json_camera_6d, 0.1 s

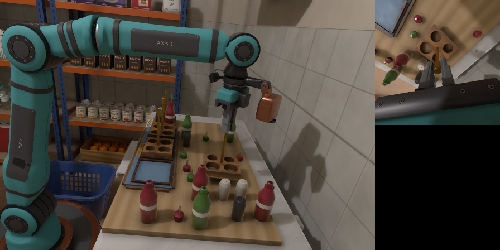R 119 8 707, -9 91 40, 62 -26 74, 15. Camera 472, 9 -91 -39
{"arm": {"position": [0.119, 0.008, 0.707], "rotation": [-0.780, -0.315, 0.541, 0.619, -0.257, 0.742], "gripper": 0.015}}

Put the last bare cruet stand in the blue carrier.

{"arm": {"position": [0.071, -0.020, 0.692], "rotation": [-0.952, -0.200, 0.231, 0.290, -0.354, 0.889], "gripper": 0.008}}
